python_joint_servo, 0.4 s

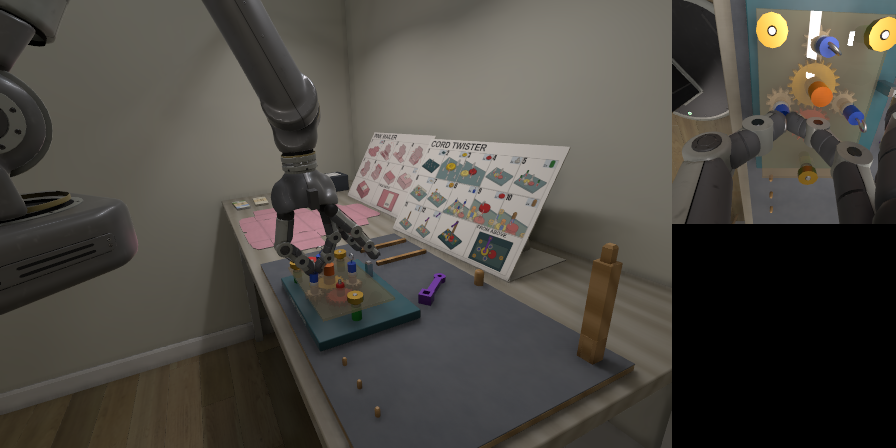R joints 8 25 -23 134 19 27 -22, 398 -184 106, 2 -1 -100, 80 -60 3, 0, tips 0 -9 174, 30 107 171, 0 10 178, -30 113 167. Torso joints 805. Base. Camera -63 -547 374, 79 52 -32, 53 -85 -8
arm.servo_j([0.132, 0.442, -0.399, 2.334, 0.324, 0.470, -0.383])
arm.gripper.move(0.000)
arm.move_thumb(0.000, -0.009, 0.174)
arm.move_index(0.030, 0.107, 0.171)
arm.move_middle(0.000, 0.010, 0.178)
arm.move_ring(-0.030, 0.113, 0.167)
torso.move(0.805)
base.move(0.000, 0.000, 0.000)

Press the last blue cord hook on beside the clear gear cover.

arm.servo_j([0.158, 0.488, -0.371, 2.317, 0.348, 0.467, -0.401])
arm.move_thumb(0.000, 0.023, 0.154)
arm.move_index(0.030, 0.102, 0.173)
arm.move_middle(0.000, -0.043, 0.136)
arm.move_ring(-0.030, 0.099, 0.175)
torso.move(0.803)
